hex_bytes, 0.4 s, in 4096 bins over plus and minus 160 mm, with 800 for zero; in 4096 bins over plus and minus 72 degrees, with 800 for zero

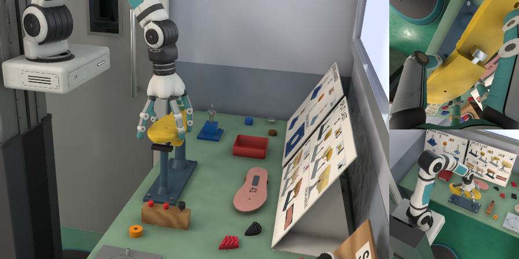R -52 480 1210, 10 99 -3, 83 -10 -56, 97, tips 0 -41 147, 112 -36 129, 30 41 156, -37 68 148, -90 -28 144. Base. Camera 1521, 1 37 93, 100 -3 0

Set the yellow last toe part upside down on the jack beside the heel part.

7FC80A85D83B8808117A78008008008008008008008008008027F1802800800800800800800
